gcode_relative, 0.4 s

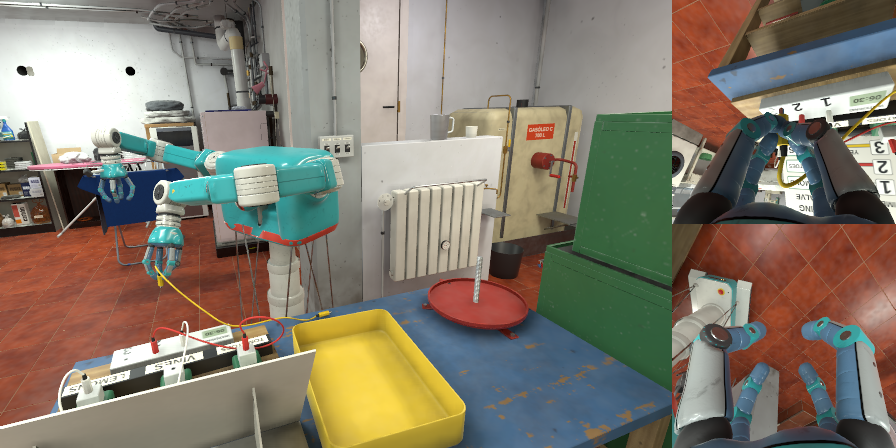R 378 -435 287, 0 0 -100, -54 -84 0, 48, tips 0 -31 123, 31 0 123, 0 30 123, -30 0 123. L 502 101 175, 38 22 -90, -92 11 -36, 3, tips 0 1 120, 6 0 122, 0 -15 121, -14 0 120. Base. Camera 876 996 569, -74 -61 -30, -63 78 -3

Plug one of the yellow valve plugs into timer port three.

T1 G91 G1 X0.0 Y0.0 Z0.0 A0.0 B0.0 C0.0 S48.0
T2 G91 G1 X8.2 Y-4.4 Z-3.3 A0.6 B-1.2 C0.7 S0.0
T2 M100 (thumb) 0.0 7.4 9.7
T2 M100 (index) 6.9 0.0 16.8
T2 M100 (middle) 0.0 -9.2 14.1
T2 M100 (ring) -9.6 0.0 14.0
